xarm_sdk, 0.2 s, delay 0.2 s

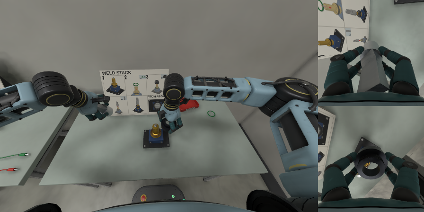R 397 -62 172, 1 0 -100, -86 -51 -1, 57, tips 20 -36 131, 19 37 131, -19 37 131, -19 -36 131. L 451 241 233, 43 -6 -90, -90 -5 -43, 29, tips 19 23 131, 19 -22 131, -19 -22 131, -19 23 131. Base. Camera 132 -2 608, 65 -3 -75, -5 -100 0
right.set_servo_cartesian([397.5, -62.0, 172.1, -179.5, -0.1, -59.0])
right.set_gripper_position(434)
right.move_thumb(19.5, -36.4, 130.7)
right.move_index(18.6, 36.8, 131.1)
right.move_middle(-18.6, 36.5, 131.1)
right.move_ring(-18.6, -36.3, 130.9)
left.set_servo_cartesian([451.3, 241.3, 232.8, -154.3, -4.7, -88.8])
left.set_gripper_position(221)
left.move_thumb(18.9, 23.2, 130.5)
left.move_index(18.6, -22.1, 130.6)
left.move_middle(-18.6, -21.9, 130.5)
left.move_ring(-18.6, 23.2, 130.9)
base.move(0.0, 0.0, 0.0)

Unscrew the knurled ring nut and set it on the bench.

right.set_servo_cartesian([388.5, -152.6, 96.7, -180.3, 0.1, -87.5])
right.set_gripper_position(321)
right.move_thumb(18.8, -8.2, 123.4)
right.move_index(20.6, -7.2, 114.1)
right.move_middle(-16.6, -6.5, 115.1)
right.move_ring(-16.6, 6.7, 114.9)
left.set_servo_cartesian([450.7, 240.5, 234.6, -154.2, -4.6, -88.8])
left.set_gripper_position(108)
left.move_thumb(17.4, -3.2, 120.2)
left.move_index(19.6, 17.9, 106.6)
left.move_middle(-17.6, 16.1, 108.5)
left.move_ring(-17.6, -17.8, 105.9)
